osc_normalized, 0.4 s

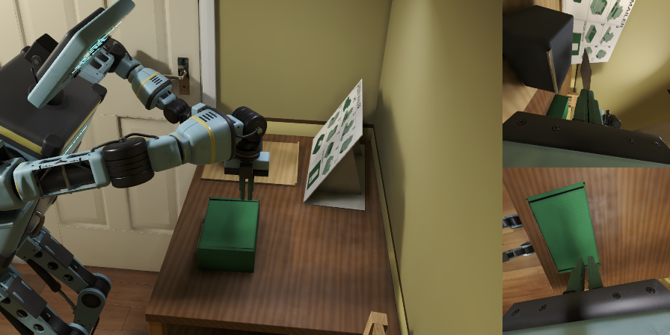R 629 -25 196, -1 0 -100, 100 5 -1, 8. L 496 415 142, 88 -47 -4, 4 -1 100, 0. Base. Camera 772 -1235 1041, -9 84 -53, 99 12 2

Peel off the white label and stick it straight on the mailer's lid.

[0.000, 0.000, 0.000, 0.000, 0.000, 0.000, 0.84, 0.060, -0.543, 0.111, 0.000, 0.000, 0.000, 1.00, 0.000, 0.000, 0.000]
